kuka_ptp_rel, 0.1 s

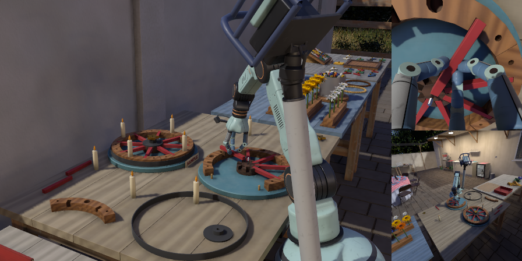R joints 46 20 97 17 55 56, 361 -339 79, 9 6 -99, -36 -93 -9, 9, tips 0 -20 147, 8 5 144, -6 5 145. Torso joints 158. Base. Camera -299 1152 753, 46 -82 -34, -87 -49 1

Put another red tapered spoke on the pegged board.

PTP_REL {A1 0.00, A2 0.34, A3 -0.14, A4 0.06, A5 -0.23, A6 0.40}
GRIP(0.0)
